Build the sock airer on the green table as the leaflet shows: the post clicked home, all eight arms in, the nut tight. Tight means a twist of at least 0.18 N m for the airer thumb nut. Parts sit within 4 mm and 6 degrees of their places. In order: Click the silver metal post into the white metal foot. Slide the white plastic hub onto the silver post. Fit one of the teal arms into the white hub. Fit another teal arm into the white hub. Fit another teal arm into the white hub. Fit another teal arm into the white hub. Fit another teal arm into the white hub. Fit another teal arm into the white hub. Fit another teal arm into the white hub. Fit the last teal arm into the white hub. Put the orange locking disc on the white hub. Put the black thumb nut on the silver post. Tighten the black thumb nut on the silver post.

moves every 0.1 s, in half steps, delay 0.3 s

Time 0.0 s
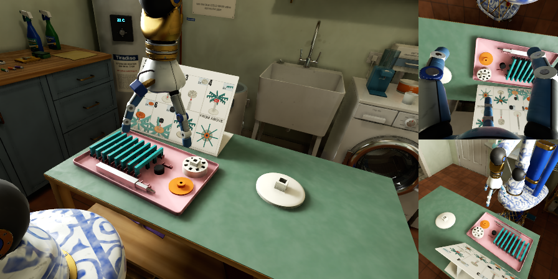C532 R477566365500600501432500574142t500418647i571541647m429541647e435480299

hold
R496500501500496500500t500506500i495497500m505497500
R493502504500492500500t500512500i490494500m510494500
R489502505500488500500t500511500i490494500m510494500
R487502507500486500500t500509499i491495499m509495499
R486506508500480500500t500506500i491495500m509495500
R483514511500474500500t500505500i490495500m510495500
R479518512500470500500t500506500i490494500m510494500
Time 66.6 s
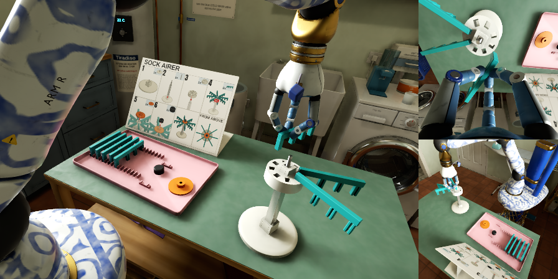C532 R548560359504600501441502581005t500485646i506505644m493505644e476496317

R500508500501500499500t500524485i492482490m507482491
hold
R499500501
hold
hold
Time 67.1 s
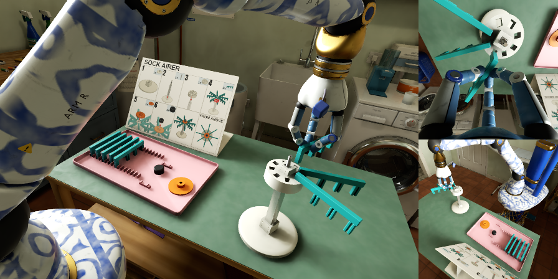C532 R556565355504600500444502583005t500485646i506505644m493505644e482500318

hold
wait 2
R499506499
R497512497
R497512497
R499508499
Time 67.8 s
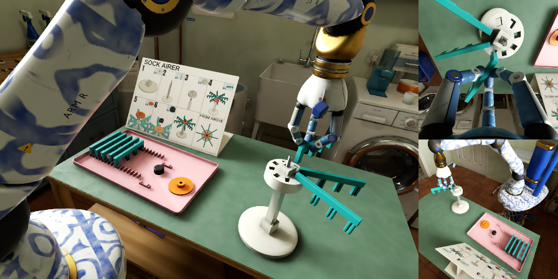C532 R556565355505600501444502583005t500485646i506505644m493505644e482500317

R500506500
R500506503
R500508503500498500500
R501508501t500525484m506483491
R500510500500498503500
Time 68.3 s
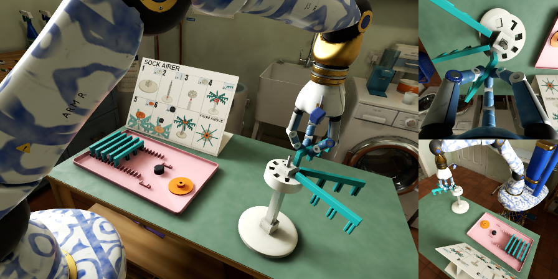C532 R556568355505600501444502583005t500485646i506505644m493505644e481500317

R500508500
R500506500
hold
hold
hold
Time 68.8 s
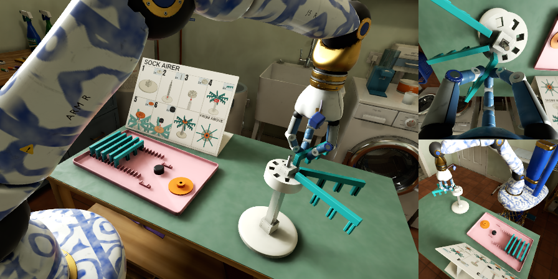C532 R556570355503600501443501582005t500485646i506505644m493505644e482501318

R500508500501498501500
R500516500
R500520500500498503500
R500516500
R500512500
R499508499
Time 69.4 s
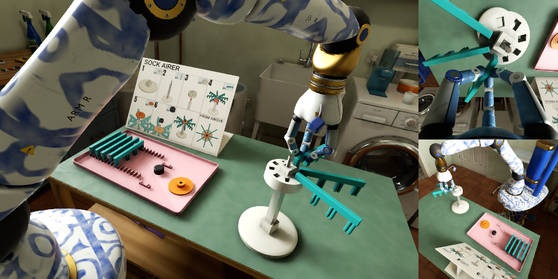C532 R556573355502600501442500582005t500485646i506505644m493505644e483501317

hold
R500500500
hold
hold
Rt500514493i495493496m505494497
R500498500t500501500i499500500m501500500
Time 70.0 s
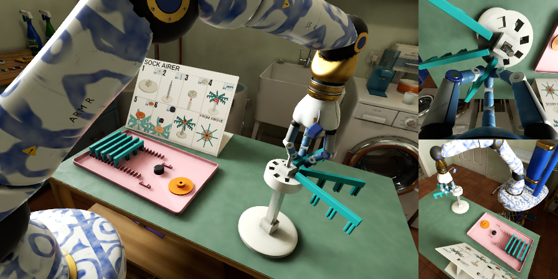C532 R556575355502600501442500581005t500485646i506505644m493505644e484502318

Rt500499500i501500500m499500500
Rt500498500i502500500m498500500
Rt500498499m498500499
R500496500t500498499i503501499m497501499
R500480500t500498499i504501500m497501500
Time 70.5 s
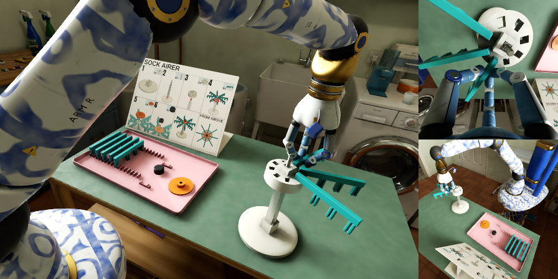C532 R556575355502600501442500581009t500483647i507507645m492507645e484502318

R494462503
R470458512500496500500i505502501m496502501
R441464526500494500500t500500501i505502502m495502502
R412484538500490500500i505502502m495502502
R394504546499488501500
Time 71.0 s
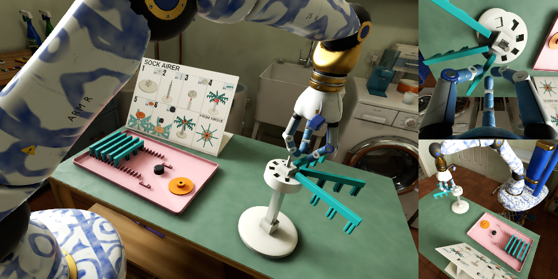C532 R555570356502600501442500581015t500480646i511507645m489507644e483501318

R389522549499488501500m498501501
R389532549499488501500i502500500
R389536546501488501500
R390536547501488501500m499500500
R390538547500488503500
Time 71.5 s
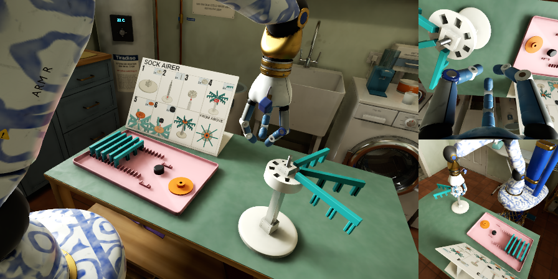C532 R530570366502600500434501575023t500480647i516510647m484510646e469492317

R391540549499488501500
R393542547499488501500
R392542546501488501500
R392542546501488501500
R393540547501486501500
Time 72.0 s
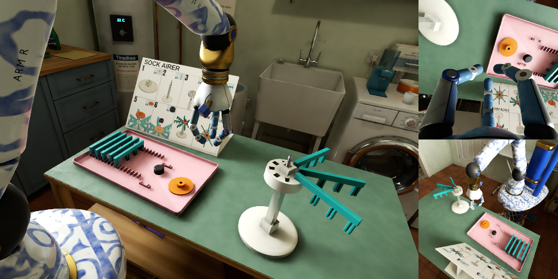C532 R504579377502600500427501569024t500480647i517509646m483510647e457487318

R393542547499486501500
R393542547500488503500
R392542546500488503500
R392540546501488501500e476516545
R392542546500488500500
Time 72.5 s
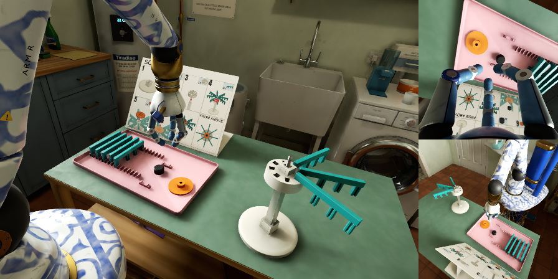C532 R476590389501600500420501560024t500480647i517509646m483510647e452487323

R394542546500488500500
R401540545501488501500
R410538539501490501500
R440536524501494501500
R471534511
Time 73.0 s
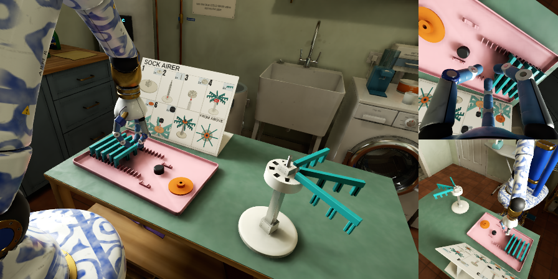C532 R445603402501600499413501550024t500480647i518509646m483510647e446492336

R493522504
hold
hold
hold
R501500499
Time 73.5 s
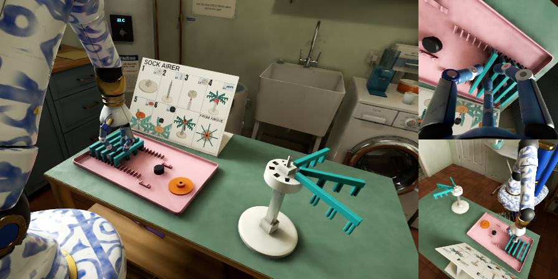C532 R434611407500600500412500547024t500480647i518509646m483510647e443497344

hold
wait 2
R499514499
R499528499
R500534500
R500528500t500503500i498499500m502499500
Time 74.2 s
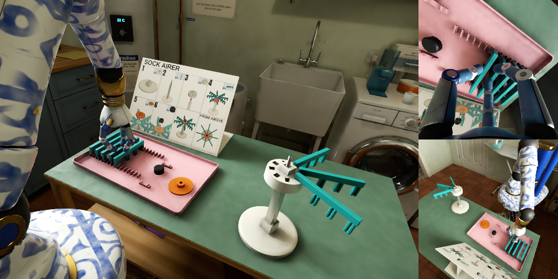C532 R434611407500600500412500547024t500480647i518509646m483510647e443497344

R499516499t500505500i496498500m504498500
R497506500t500505500i496498500
Rt500505500i495498500m504498500
Rt500500499i499500500m504497500
Rt500504498i495497498m505497498
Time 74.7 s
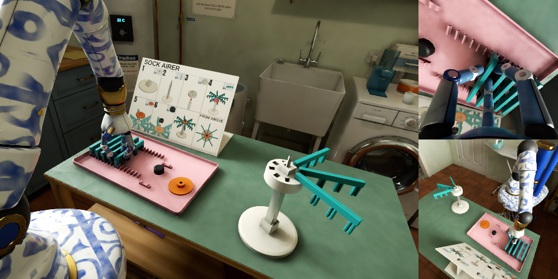C532 R434617407500600500412500547020t500483647i516509647m484509647e443500348

Rt500512494i486491491m514491491
Rt500520489i478486484m521487484
Rt500522488i479485484m521486484
Rt500522487i485486488m516486487
Rm515486488
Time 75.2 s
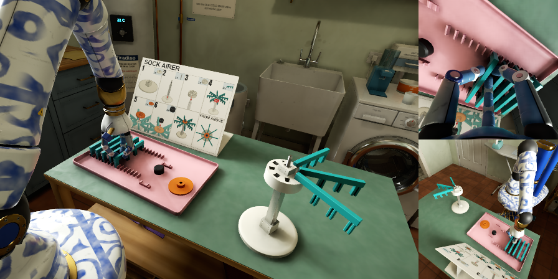C532 R434617407500600500412500547013t500485646i512508646m489507647e443500348

Rt500521488i486485488m514486488
Rm514485488
R500496500
R500478500i487484488m513484488
R501458499
R516438490500512500500
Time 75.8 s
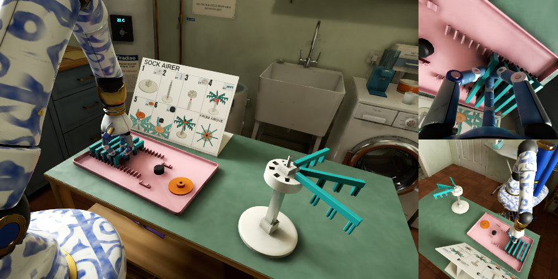C532 R434618407500600500412500547005t500486646i506506643m494506643e443500348

R536430477500526500500i488484489m512484488
R565434455500548500500
R588444438499566499500
R599450433499574499500t500522487i489483489m511484489
R600450431499576499500
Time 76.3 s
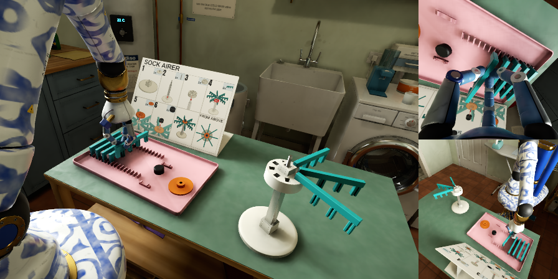C532 R439604404500600500418500558005t500486646i506506643m494506643e443494340

R599450430496574498500
R602450430496576498500i490483490
R602452430497576497500m510483490
R600452431497576497500t500521488i482487485m518487485
R600450431496574498500
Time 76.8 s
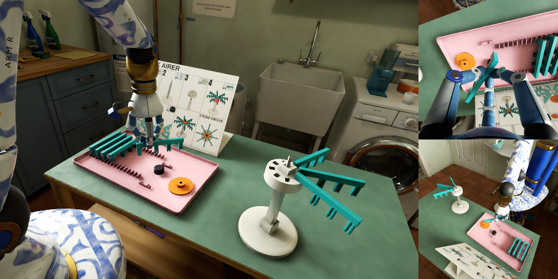C532 R464591386501600499471501596005t500486646i506506643m494506643e444486323

R603450431496574498500
R602452430496576498500
R600452431496576498500
R599452433496574498500
R600452431496574498500
